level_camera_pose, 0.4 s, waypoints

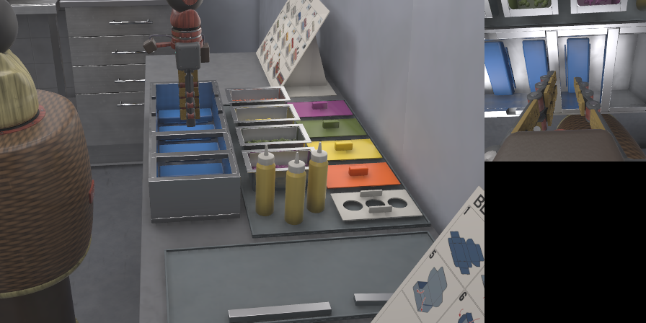R -114 592 1340, 1 100 1, 13 0 -99, 29. Base. Camera 749, 0 47 88, 100 -1 0
R472648585501600501513500401029 B500500500

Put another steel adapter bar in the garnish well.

R485649549501600500512500401029
